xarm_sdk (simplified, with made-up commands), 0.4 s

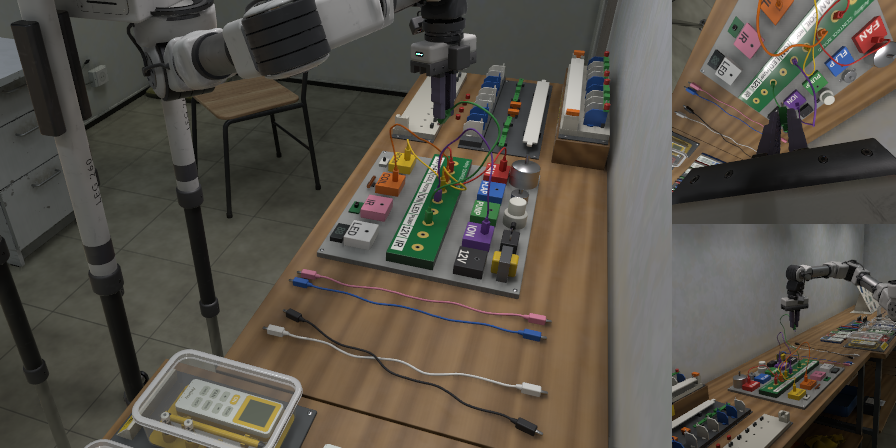R 673 119 242, 10 -8 -99, 57 82 -1, 11. Base. Camera 799 -908 677, -25 80 -55, 95 30 0
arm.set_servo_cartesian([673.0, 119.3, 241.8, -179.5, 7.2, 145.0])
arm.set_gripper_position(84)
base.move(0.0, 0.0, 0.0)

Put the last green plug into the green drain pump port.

arm.set_servo_cartesian([750.9, 158.8, 238.0, -179.8, 25.3, 130.4])
arm.set_gripper_position(0)
